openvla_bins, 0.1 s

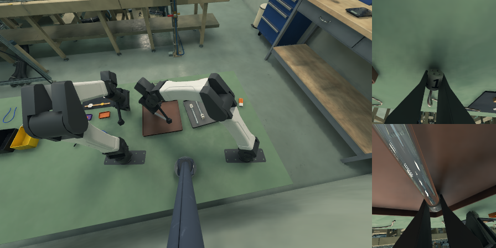R -192 -72 732, -48 12 87, -54 74 -40, 17. L -349 -86 742, -3 6 100, -100 2 -3, 18. Camera 627, 0 -48 -88

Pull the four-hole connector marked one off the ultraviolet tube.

128 128 129 128 127 128 25 128 128 128 128 128 128 27
